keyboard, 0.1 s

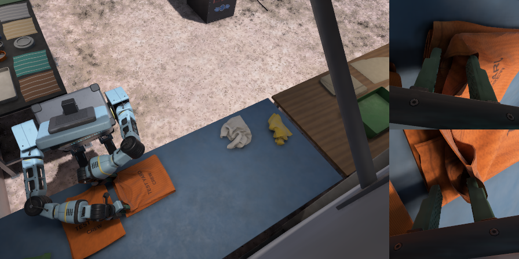R -292 1476 437, 50 82 30, 70 -58 42, 33. L -403 1476 625, 50 81 29, 70 -58 43, 34. Base. Camera 2323, 5 83 56, 100 -6 0

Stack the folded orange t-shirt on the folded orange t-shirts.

R> a6 r1 s4 k1 j2 L> a6 s4 k1 j2
